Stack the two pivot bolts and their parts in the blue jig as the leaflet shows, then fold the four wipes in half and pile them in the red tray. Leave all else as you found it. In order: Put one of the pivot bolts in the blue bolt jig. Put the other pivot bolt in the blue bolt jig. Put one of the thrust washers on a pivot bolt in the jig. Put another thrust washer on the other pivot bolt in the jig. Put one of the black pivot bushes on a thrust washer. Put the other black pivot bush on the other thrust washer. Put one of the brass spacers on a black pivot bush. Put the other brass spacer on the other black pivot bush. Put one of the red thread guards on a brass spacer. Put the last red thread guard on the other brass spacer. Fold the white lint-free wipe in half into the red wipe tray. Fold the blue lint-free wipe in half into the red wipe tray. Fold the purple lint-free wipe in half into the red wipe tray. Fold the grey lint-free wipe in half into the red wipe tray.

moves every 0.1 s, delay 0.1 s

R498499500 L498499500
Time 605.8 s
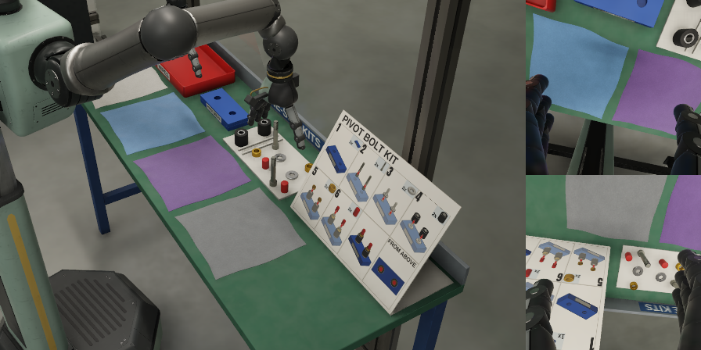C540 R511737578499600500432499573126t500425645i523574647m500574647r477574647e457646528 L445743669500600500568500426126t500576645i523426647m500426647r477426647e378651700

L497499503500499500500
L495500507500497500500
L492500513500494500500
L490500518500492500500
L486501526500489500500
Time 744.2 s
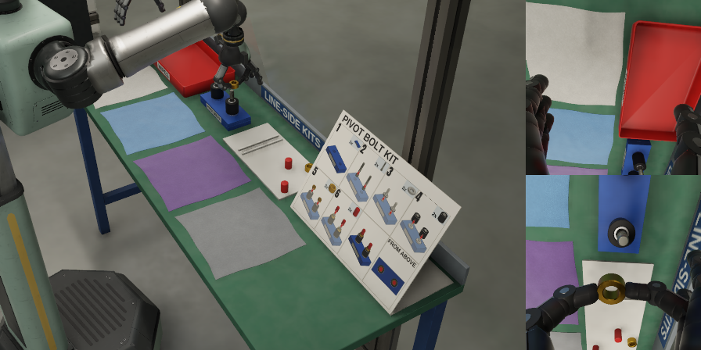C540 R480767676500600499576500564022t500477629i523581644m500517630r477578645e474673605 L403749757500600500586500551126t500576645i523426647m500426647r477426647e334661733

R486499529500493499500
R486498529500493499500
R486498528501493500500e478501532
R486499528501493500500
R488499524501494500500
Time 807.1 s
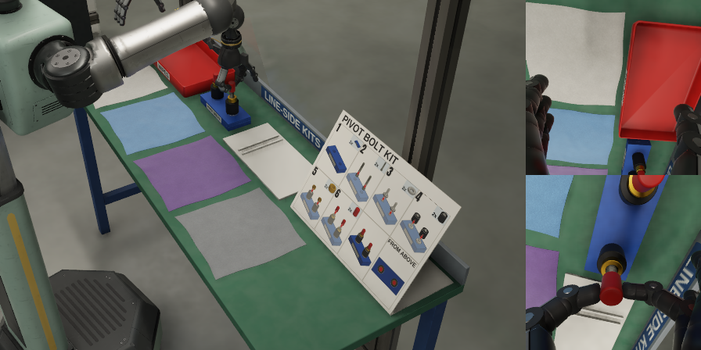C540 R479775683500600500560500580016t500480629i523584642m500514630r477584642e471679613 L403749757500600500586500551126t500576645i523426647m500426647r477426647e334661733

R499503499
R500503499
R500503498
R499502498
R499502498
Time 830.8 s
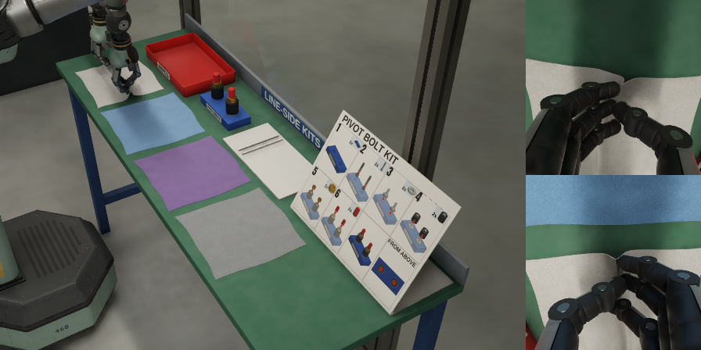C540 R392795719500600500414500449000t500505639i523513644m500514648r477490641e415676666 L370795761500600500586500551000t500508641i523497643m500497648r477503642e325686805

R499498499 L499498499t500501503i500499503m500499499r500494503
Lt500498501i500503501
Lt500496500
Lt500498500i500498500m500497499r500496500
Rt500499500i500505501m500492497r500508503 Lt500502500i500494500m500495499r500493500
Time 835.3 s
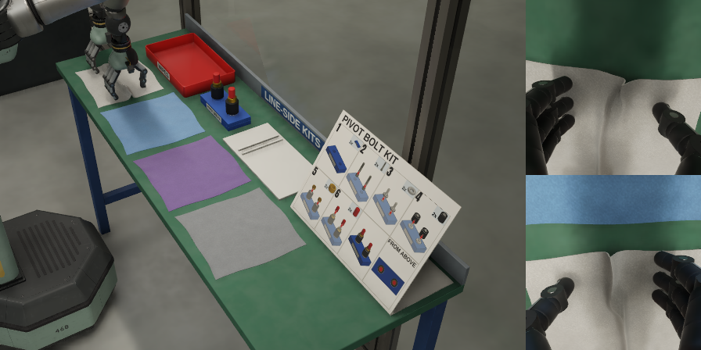C540 R391798719500600500414500449084t500448645i523550647m500550647r477550647e415678667 L369797760500600500586500551084t500552645i523450647m500450647r477450646e326688805

R498502499 L499501499
hold
hold
R500499499
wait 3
R499500499
R499501499 L499501500
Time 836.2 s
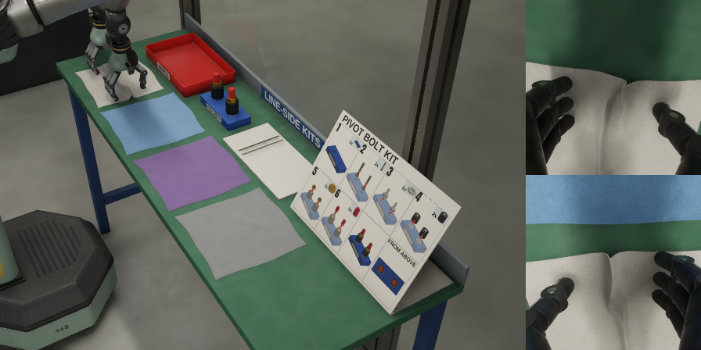C540 R391799719500600500414500449084t500448645i523550647m500550647r477550647e415679668 L369798760500600500586500551084t500552645i523450647m500450647r477450646e326688805

R499502499 L499502500
R499503499 L500503499
R500503499 L500503499
R500503500 L499503499
R499504499 L499503499
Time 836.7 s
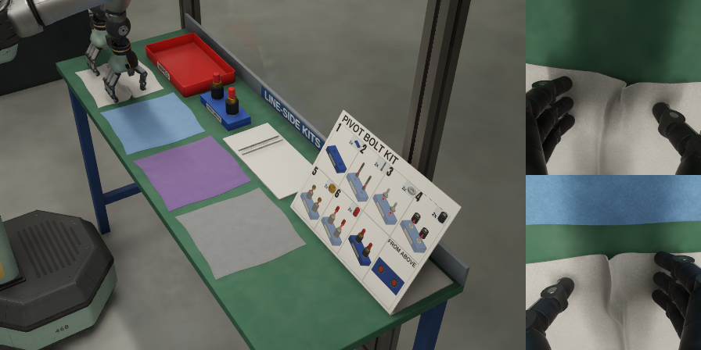C540 R391800719500600500414500449084t500448645i523551647m500550647r477550647e415680668 L369800761500600500586500551084t500552645i523450647m500450647r477450646e326689805

R499503499 L499503499
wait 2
L499503499
hold
Rr500501500
Rm500501500
hold
Rt500503500i500497500m500498500r500498500 Lt500496500i500502500m500502500r500503500
Rt500506500i500494500m500494500r500494500 Lt500492500i500506500m500506500r500506500
Rt500510500i500490500m500491500r500491500 L499502499t500489500i500509500m500509500r500510500
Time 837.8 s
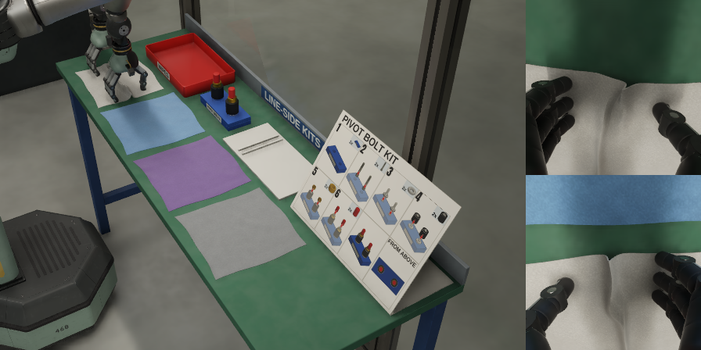C540 R391801719499600499414499449084t500448645i523551646m500550647r477550647e415680668 L369800761500600500586500551084t500552645i523450647m500450647r477450646e326690805

Rt500511500i500488500m500488500r500488500 Lt500499500i500512500m500512500r500512500
Rt500510500i500487500m500488500r500488500 Li500512500m500512500r500513500
Rt500508500i500487500m500488500r500488500 Li500512500m500512500r500512500
Rt500507500i500488500m500488500r500488500 Li500512500m500512500r500512500
Rt500508500i500488500m500488500r500488500 Li500512500m500512500r500512500
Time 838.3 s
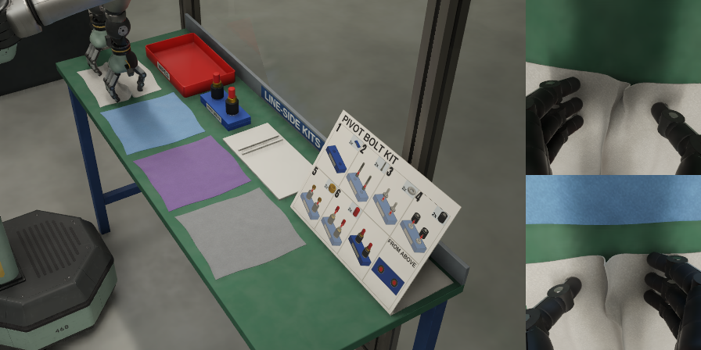C540 R390801719499600500414499449066t500457645i523542646m500540647r477540647e415680668 L369800760500600500586500551072t500551645i523459646m500461647r477461646e326690805

Rt500510500i500488500m500488500r500488500 Li500512500m500512500r500512500
Rt500512500i500488500m500488500r500488500 Li500512500m500512500r500512500
Rt500512500i500488500m500487500r500487500 Li500508500m500511500r500499500
R502502500t500513500i500488500m500488500r500489500 Lt500489500i500502499m500502499r500505499
Rt500512499i500493500m500493499r500499499 L502502501t500480499i500506498m500504498r500510498
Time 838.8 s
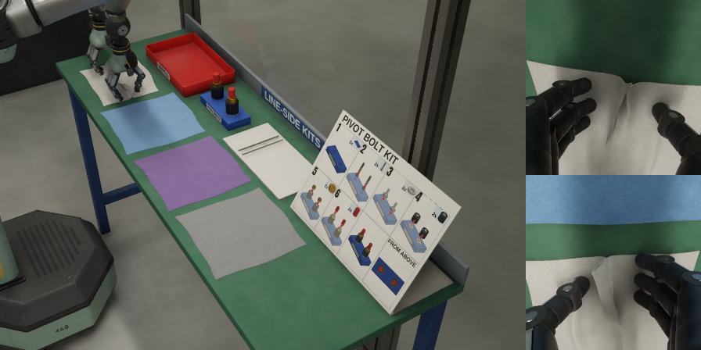C540 R390800719499600500414499449044t500467646i523529647m500529647r477529647e415680668 L369800760499600500586501551058t500551645i523469647m500476647r477467647e326690805

Rt500506499i500495500m500495499r500499499 Lt500473496i500511497m500508496r500514497
Rt500504499i500499500m500498499r500496499 Lt500476496i500512498m500510497r500513497
Rt500509497i500494498m500494498r500493498 Lt500479496i500512498m500510498r500512498
Rt500516494i500489497m500490497r500489497 L498501499t500485496i500511498m500510499r500511498
Rt500520492i500487497m500489497r500488497 L500502500t500489497i500512498m500510499r500510499
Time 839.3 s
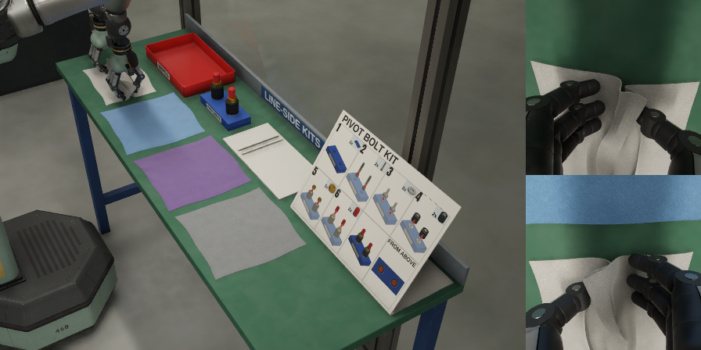C540 R391800719500600499414499449025t500477644i523524647m500520646r477525646e415680668 L369800760500600500586500551021t500524642i523479644m500485643r477482644e326690805

Ri500488497m500491498r500491498 Lt500491498i500510499m500509499r500509499
R500501500t500509497i500492498m500493499r500494499 Lt500493499i500511499m500508500r500507500
R500502500t500501501i500496500m500497500r500498500 L500501500m500506500r500506500
R500502499t500497503i500500501m500498500r500501501 L500502500t500499501i500507500m500504500r500503501
R500503499t500495504i500502502m500499501r500502502 Lt500502502i500504501m500503501
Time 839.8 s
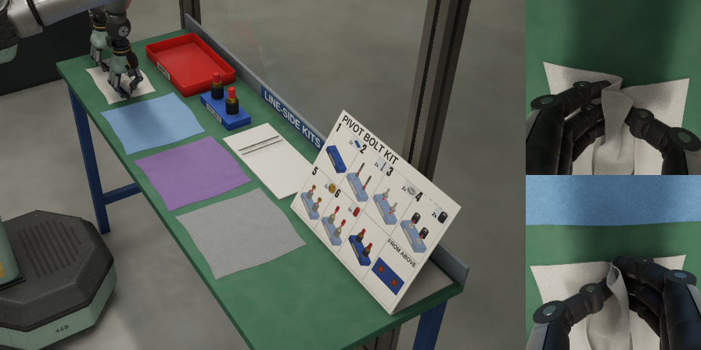C540 R391801719500600500414500449000t500494639i523510643m500511644r477513644e415680668 L369801760500600500586500551000t500513640i523489644m500495644r477494643e326690805

Rt500494504i500503502m500500502r500503502 Lt500504502i500501501m500502501r500499501
Rt500495503 L501503500t500504502i500500501m500501501r500499501
Rt500496502 Lt500504502i500499501r500498502
Lt500505502m500500501
R500503500t500497501i500503502 L501503501i500498502
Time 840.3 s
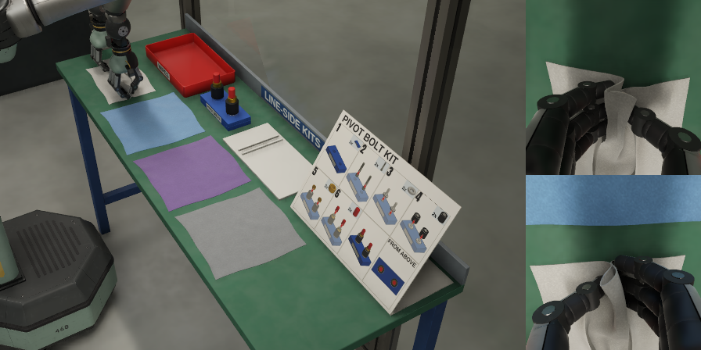C540 R391801719500600500414500449005t500488643i523510644m500511645r477514645e415680668 L369800760500600500586500551003t500517643i523493645m500496645r477496644e326690805

L501502500t500504502r500497502
Rm500501501 Lm500500501
Lt500503501
R500502499t500498501r500502501 Lr500498501
L500502500i500499501
Rm500501501
Ri500503501r500502501
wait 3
Lm500500501
R499503499
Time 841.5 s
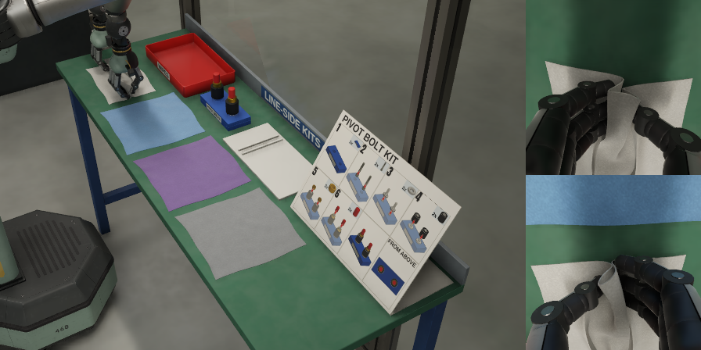C540 R391801719500600500414500449008t500486644i523511645m500511645r477515646e415680668 L369800760500600500586500551008t500521644i523492646m500496646r477495645e326690805

hold
hold
L500502500
hold
hold
R500502499
hold
hold
R499503499
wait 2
Rt500501500i500502501m500500501r500501501 Lt500499500i500500501m500501500r500500501
Rt500505498i500499500m500497500r500498500 Lt500494498i500503499m500504498r500502499
Rt500511496i500496499m500494499r500496499 Lt500488496i500505498m500507497r500505498
Rt500513494i500495498m500493498r500494498 Lt500486495i500507497m500508497r500506497
Rt500511495i500495499m500493498 Lr500505498
Rm500493498r500496499 Lm500507498r500504499
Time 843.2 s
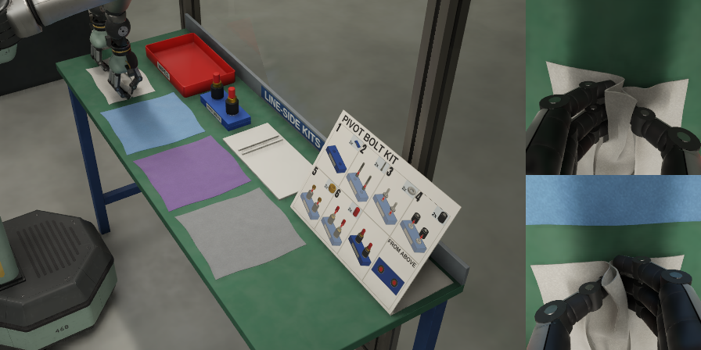C540 R391801719500600500414500449000t500492642i523508644m500510645r477511645e415680668 L369800760500600500586500551000t500516643i523495645m500498645r477498644e326690805

Lt500490496i500503499
Ri500498500m500492498r500498500
Lm500508497
Rt500509496 Lt500490496i500502500r500502499
hold
Rm500491498
Lt500489496m500509497
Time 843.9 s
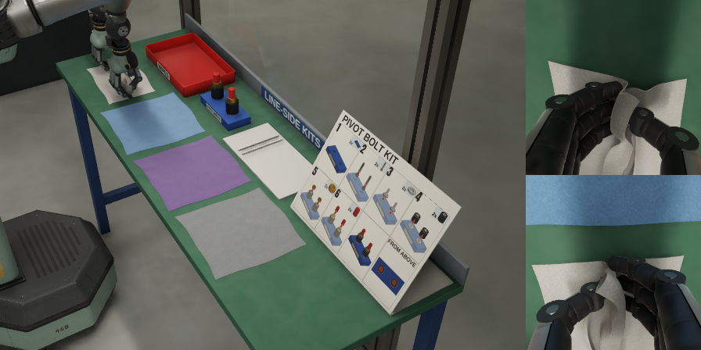C540 R391801719500600500414500449000t500493642i523504644m500510645r477507644e415680668 L369800760500600500586500551000t500515643i523500644m500498645r477501643e326690805

R500502500r500499500 L500501500i500502499
R500500500 L500499500
R500498500 L500497500r500502499
R500494500t500509496i500499499r500499499 L500493500r500503500
R499489500m500490497 L500488499
R498484499r500499500 L499484498t500489495i500502499m500510496
R498482499i500499500r500499500 L499482499r500502499
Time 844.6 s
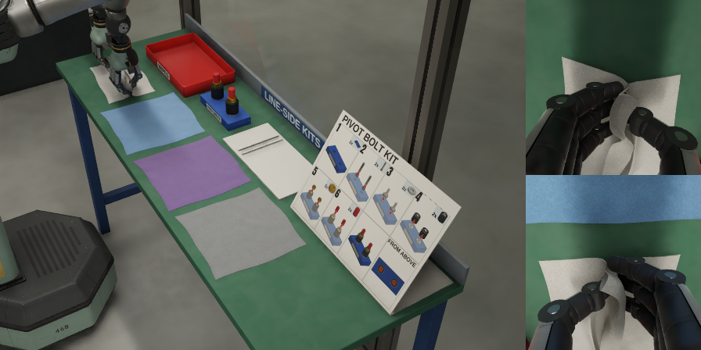C540 R391798720500600500414500449000t500494642i523503643m500511647r477506643e415679667 L370797760500600500586500551000t500515643i523501643m500497646r477503644e325688805

R499481499t500509496m500489496 L499481499i500502500
R500481500 L499482499
R499482500i500499500r500499500 L500482499t500488495m500511496
R499481500 L500481499
R499482499m500488496r500499500 L499482499
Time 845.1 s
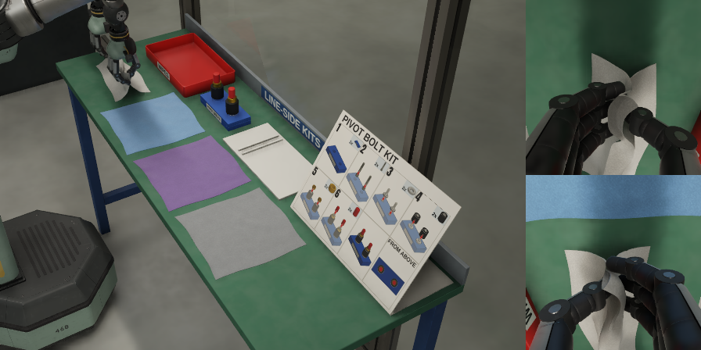C540 R391788720500600500414500449000t500495642i523502643m500511647r477505644e415672665 L370787760500600500586500551000t500514643i523502643m500497647r477504643e323682806

R499481499t500509496i500499500e497486496 L500482499i500501499
R499482499r500499500 L500482499
R499483500 L500482499
R499485500i500499500m500487495r500498499 L499485499i500501500r500502500
R499488499t500509495 L500488499e499491498
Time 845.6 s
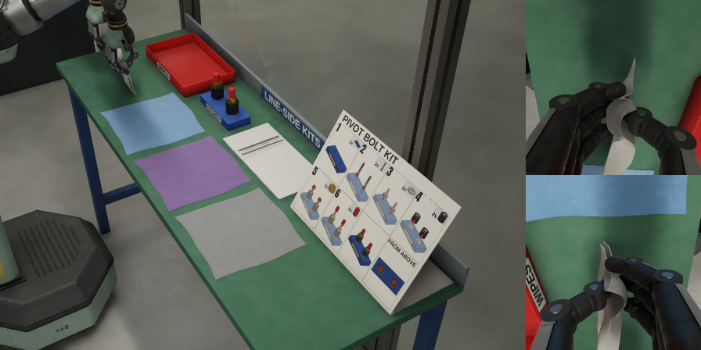C540 R391778720500600500414500449000t500496642i523501643m500512648r477505644e413665662 L370777760500600500586500551000t500514643i523503643m500497647r477504643e321677806

R499492499m500486495 L500492499
R500495499r500499500 L499495499
Rt500509496 Lt500488495
hold
hold
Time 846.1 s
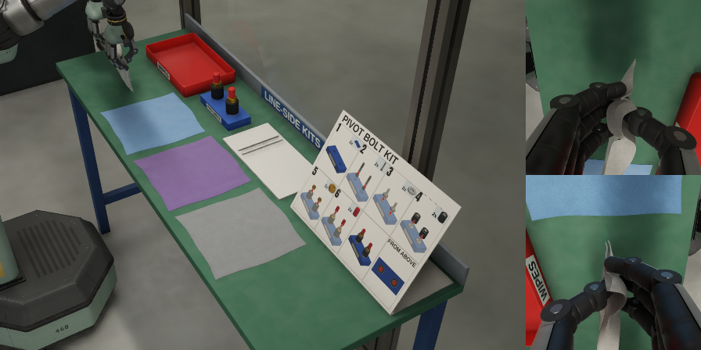C540 R391775720500600500414500449000t500496642i523501643m500512648r477503643e413663661 L370774760500600500586500551000t500514643i523503643m500497647r477505644e320674806

R499499499i500499500 Li500501500
Rr500499500
hold
hold
Rm500485495 L500499499
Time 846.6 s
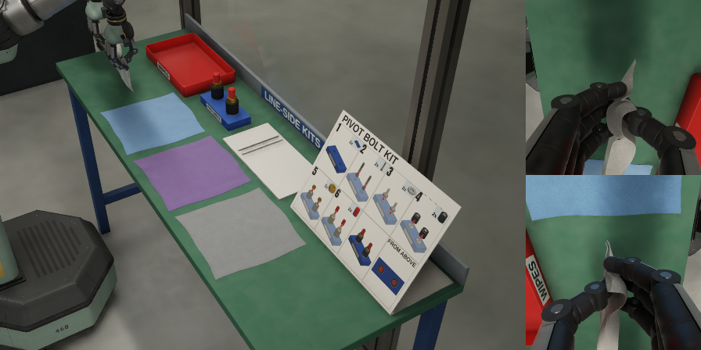C540 R391775720500600500414500449000t500496642i523500643m500512648r477503644e413663661 L370774760500600500586500551000t500514643i523504643m500497647r477505644e320674806

hold
Rt500509495m500485494
Rt500510495i500499500m500485494r500499500
hold
hold
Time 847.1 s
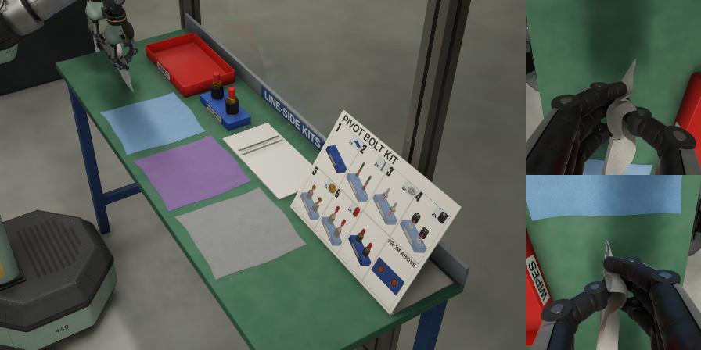C540 R391775720500600500414500449000t500496642i523499643m500512649r477503644e413663661 L370774760500600500586500551000t500514643i523504643m500497647r477505644e321674806

hold
Rm500484494r500499499
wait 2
R501500499r500499500 L501500499
R503500499 L503500499
R506501499501500500500 L506501499
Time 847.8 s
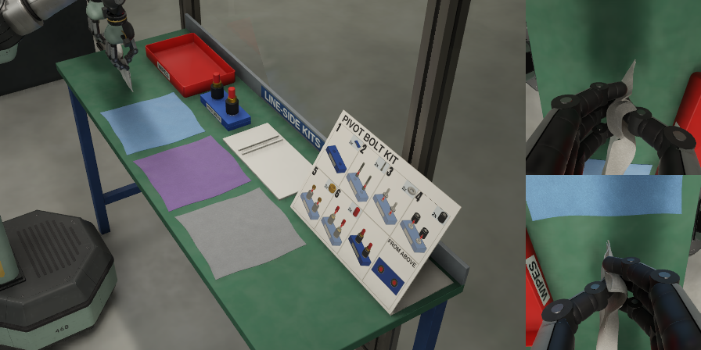C540 R391775720500600500414500449000t500496642i523499643m500512649r477502643e413663661 L370774760500600500586500551000t500514643i523504643m500497647r477505644e321674806

R509502499501500499500 L508502499500500499500
R513503499 L512502499
R515503499501500499500 L515503500501500499500
R516503499501500499500 L516503499501500498500
R517503499 L516504499
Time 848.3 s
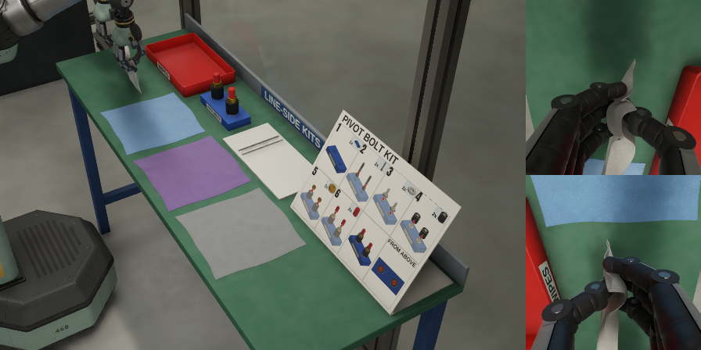C540 R398777720501600501414502449000t500496642i523499643m500512649r477502644e414664659 L377776760501600501586499551000t500514643i523504643m500497647r477505644e324675804

R516503499501500498500 L517503499501500499500
R516503499 L517503500501500499500
R516503499e501501499 L516503500501500498500
R517503500501500499500 L515504500501500498500
R517503501501500498500 L516504501
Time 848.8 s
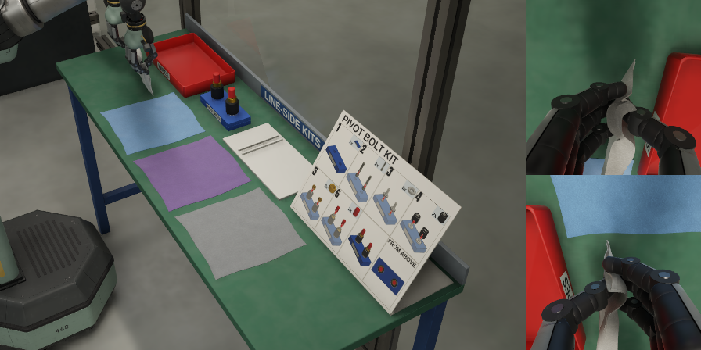C540 R407779720503600502414504449000t500496642i523499643m500512649r477502644e415665657 L386778760503600502586496551000t500514643i523504643m500497647r477505644e330677800

R516504501 L516504502501500499500
R516505502501500498500 L516504503501500498500
R516505504 L515504504
R515504505 L515505505501500498500
R515504505501500499500 L515505506
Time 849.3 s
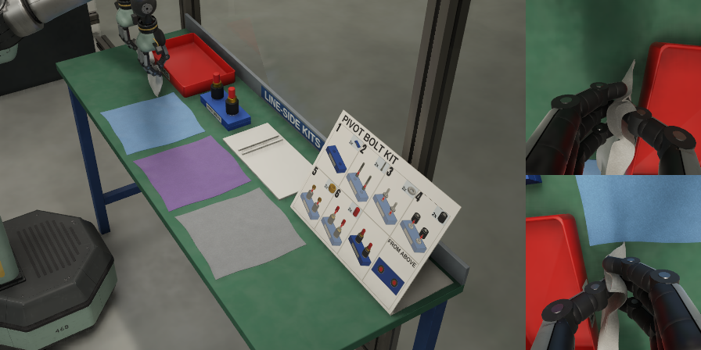C540 R417782722506600504414507449000t500496642i523499643m500512649r477502644e416668656 L396781762505600503586494551000t500514643i523504643m500497647r477505644e334679796

R515505505501500498500 L514505506501500499500
R515505505 L514504506501500498500
R514504506501500498500e503514504 L514504506e508502492
R514503507e503515504 L514504507
R515503506 L515502507501500498500
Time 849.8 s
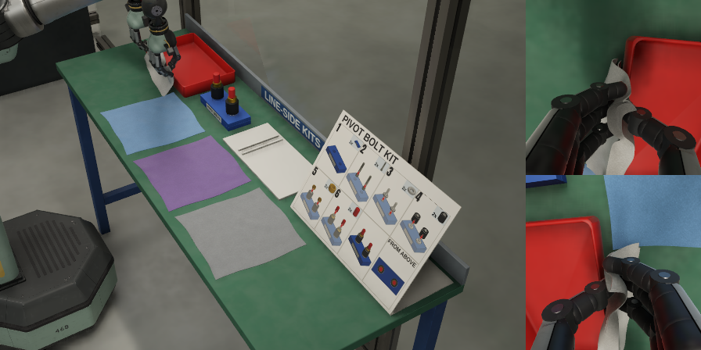C540 R425785725508600505414510449000t500496642i523499643m500512649r477502644e417672658 L404784766507600505586491551000t500514643i523504643m500497647r477505644e338681793

R515502507501500499500 L514502507
R514502508501500498500 L514501508
R514500508 L514501509501500499500
R514500508501500498500 L514500509501500498500
R514500508 L514500508501500498500
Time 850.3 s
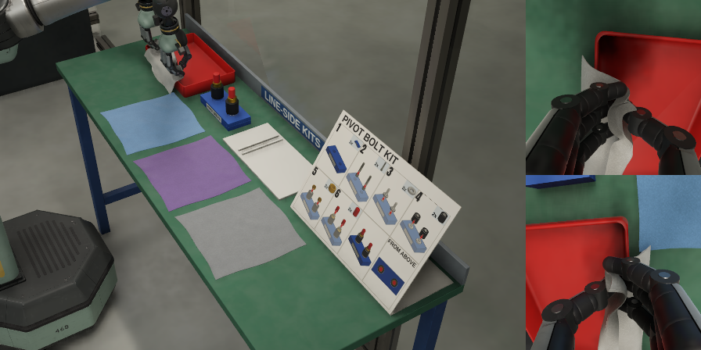C540 R434786730510599506415512449000t500496642i523499643m500512649r477502644e417675661 L413785770510599506585489551000t500514643i523504643m500497647r477505644e342683789

R514500508e501514506 L513500509
R515500508501500499500 L514500509501500499500
R515501508501500498500 L514501508501500498500
R514501508 L514502508501500498500
R512504507 L512504508
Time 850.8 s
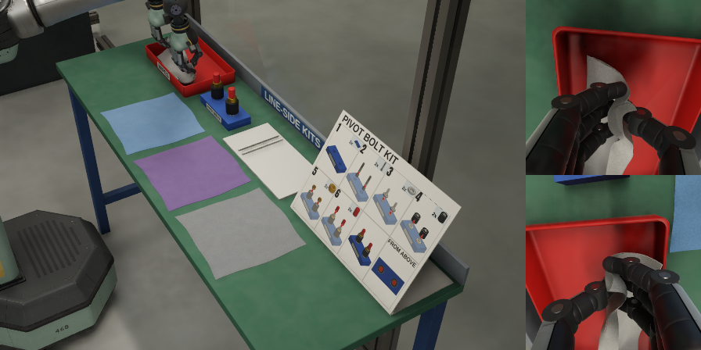C540 R442787735512599507415514449000t500496642i523499643m500512649r477502644e417680664 L421786775512599507585486551000t500514643i523504643m500497647r477505644e345685785

R512508507501500498500 L511507508501500499500
R510511505 L509511506501500498500
R508513504 L507513504
R505512503501500499500e499517507 L505512503501500499500
R503510502e500518504 L503510503501500499500
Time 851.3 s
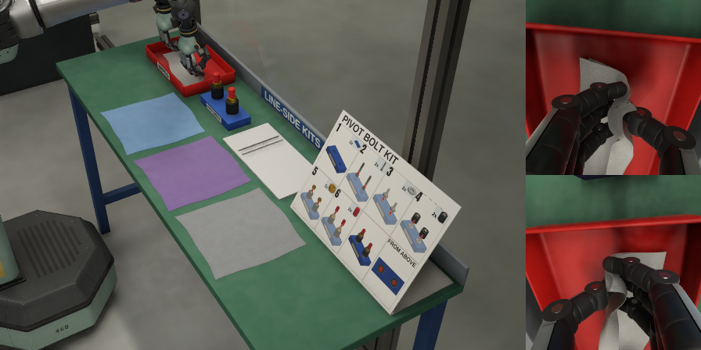C540 R448793738514599508415516449000t500496642i523499643m500512649r477502644e416685669 L427792779514599508585484550000t500514643i523504643m500497647r477505644e348690781

R502507500 L501507501
R501504500501500499500 L500504501500500499500
L500501501
hold
hold
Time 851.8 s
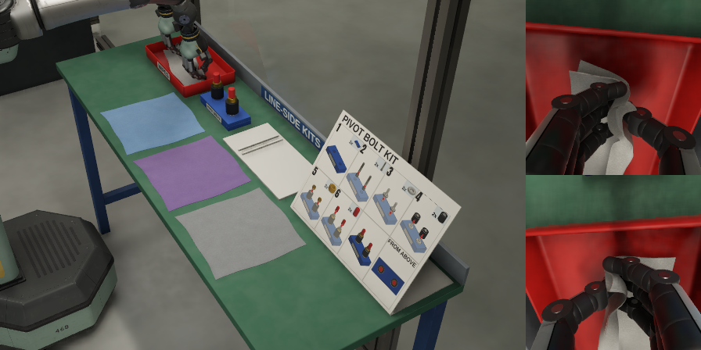C540 R450796739515598509415518450000t500496642i523499643m500512649r477502644e416689669 L428795779515599509585483550000t500514643i523504643m500497647r477505644e349692780

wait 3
R499499500t500503498i500505502m500491496r500504501 Lt500493497i500494501m500504497r500494501
R500499500t500489501i500516503m500502497r500514502 L500499501t500503500i500482503m500491499r500483502
R501499501t500480503i500518503m500510498r500519503 L501499502t500510501i500476503m500482499r500480502
R502499502t500479503i500518502m500512499r500516502 L502499501t500513502i500479502m500483499r500478502
R503499502t500486502i500512501m500510500 L503499501t500509502m500487500
R503498502t500493500i500507500m500504500 L503498501
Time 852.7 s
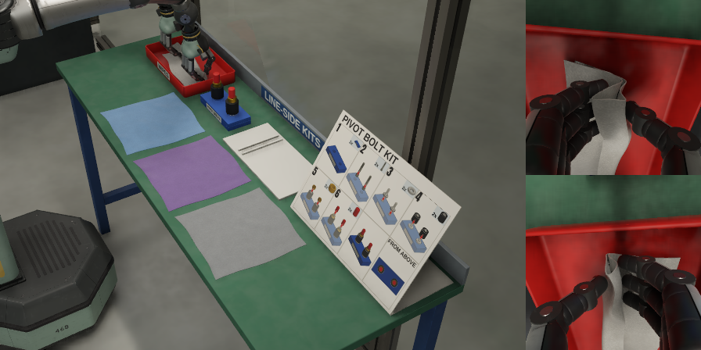C540 R451796739515598509415518450019t500482645i523516647m500519647r477519647e416689670 L429795780515599509585483550019t500520644i523483646m500483646r477486646e350693779

R503498502t500498500 L503498502
R504498502 L503498503t500501500
R504498503 L503498502
R503498503 L504498502
R503498502 L504498502
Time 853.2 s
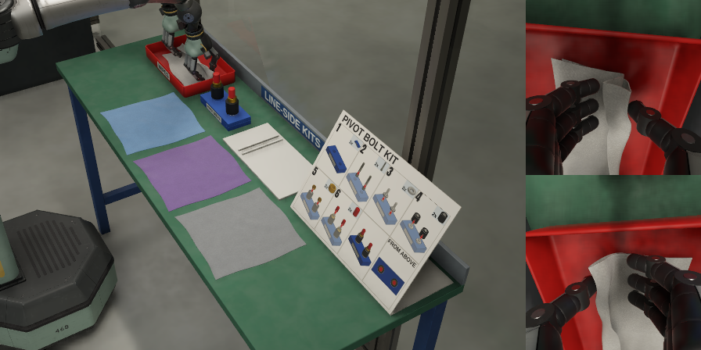C540 R453795741515598509415518450030t500475645i523523647m500523647r477523647e415690672 L432794781515599508585483550030t500524645i523477646m500477646r477477647e351694777

R504498502 L503498503
R504498502 L503498503
R503498502 L503498502
R504498502 L503498502
R504498502 L503498503
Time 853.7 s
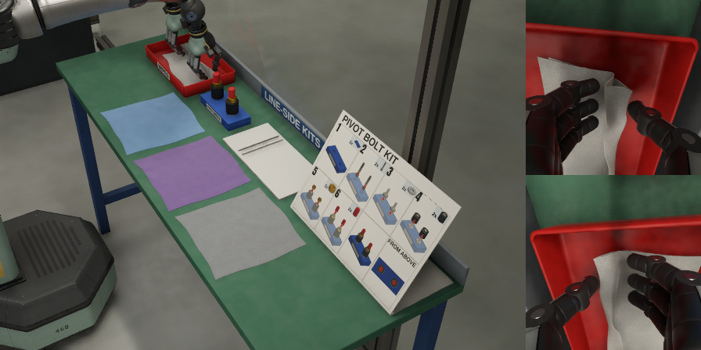C540 R456795743515598509415518450030t500475645i523523647m500523647r477523647e414691675 L434794783515599508585483550030t500525645i523477646m500477646r477477647e353695773

R503498502 L503498502
R502499502 L502498501
R502499501 L501499502
R501498500 L500499501
R500498500
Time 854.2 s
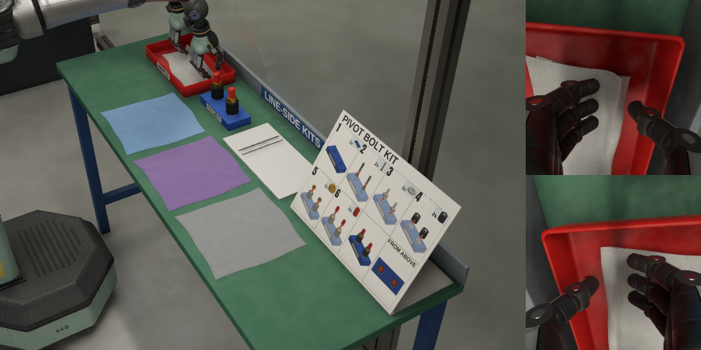C540 R458795744515598509415517450030t500475645i523523647m500523647r477523647e412692677 L437794785515599509585483550030t500525645i523477646m500477646r477477647e355697770

hold
hold
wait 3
R498499499 L497499500
hold
hold
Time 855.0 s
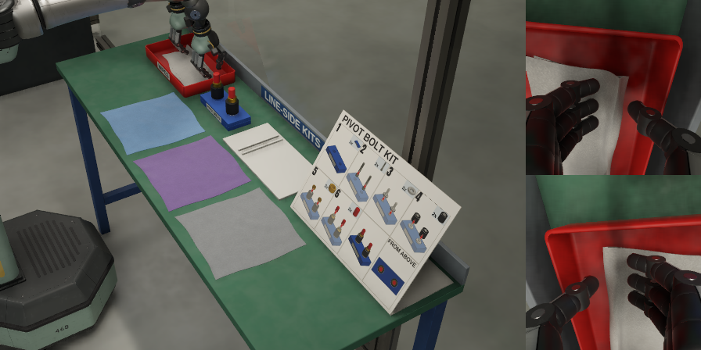C540 R459794744515598509415518450030t500475645i523523647m500523647r477523647e412692677 L437794785515599509585483550030t500525645i523477646m500477646r477477647e355697769

L497498499
hold
R498497498499500500500 L497498499
R498495498 L497496499
R497491499499500501500 L496491499500500501500
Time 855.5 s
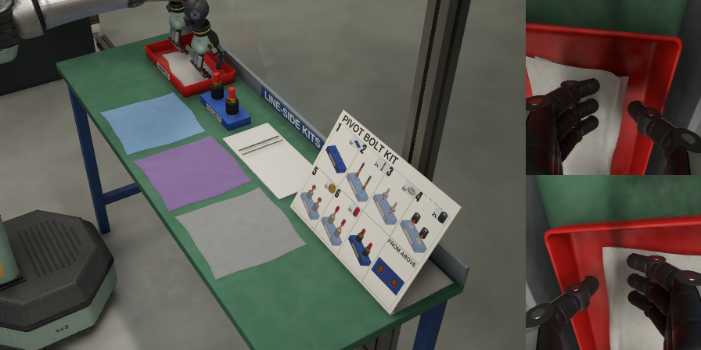C540 R458794744515599509415517450030t500475645i523523647m500523647r477523647e412692678 L437793785515599509585483550030t500525645i523477646m500477646r477477647e355697770

R496487498499500502500 L495487498499500502500
R495483497499500502500 L495483497498500502500
R494479496499500503500 L493479496498500503500
R491477495498500504500 L490477495498500504500
R490477494497500504500 L489477494498500504500
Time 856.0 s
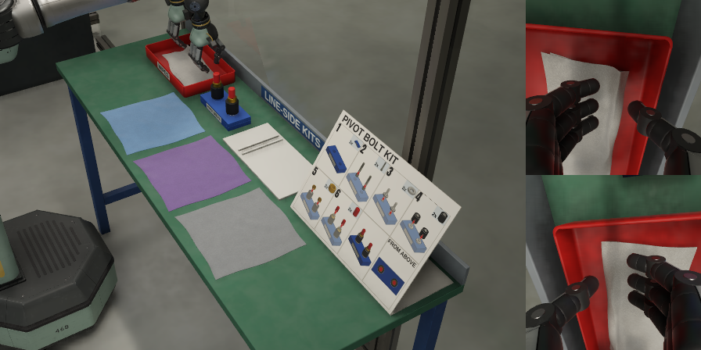C540 R457787743511599507415513449030t500475645i523523647m500523647r477523647e412687677 L436786784511599507585487551030t500525645i523477646m500477646r477477647e355692770

R489477494498500503500 L488477494498500503500
R489478494498500503500 L488478494498500503500
R489477493498500504500 L487478495498500504500
R488477493498500504500 L487478494498500504500
R490480493498500503500 L489479494498499503500m500501500
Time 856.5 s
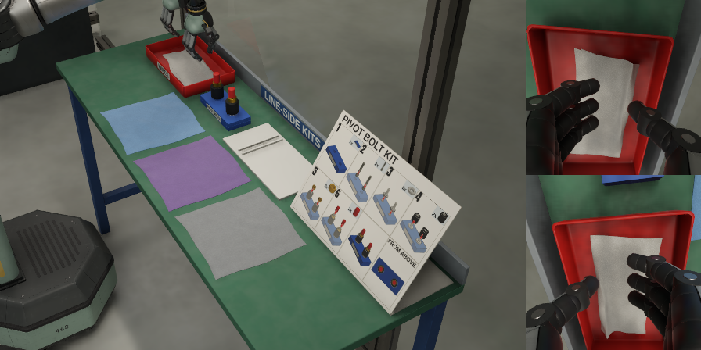C540 R452775740505600503414506449030t500475645i523523647m500523647r477523647e412679675 L430774781505600503586494551030t500525645i523477646m500477646r477477647e354684771

R491483495498500503500 L490483494498500503500
R493488496 L492488497499500502500
R495491497499500501500 L494492498499500502500
R496495498499500501500 L495495498
L497497498
